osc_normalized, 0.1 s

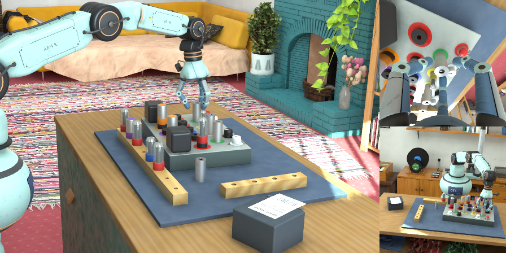R 676 214 121, 9 -5 -99, 96 -26 10, 47, tips 0 -31 146, 27 16 146, -27 16 146. Base. Camera -72 -1504 646, 37 88 -31, 92 -38 1

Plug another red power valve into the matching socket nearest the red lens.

[-0.042, 0.007, 0.077, 0.000, 0.000, 0.007, 0.34, 0.000, 0.000, 0.000, 0.000, 0.000, 0.000, 0.000, 0.000, 0.000, 0.000, 0.000, 0.000]
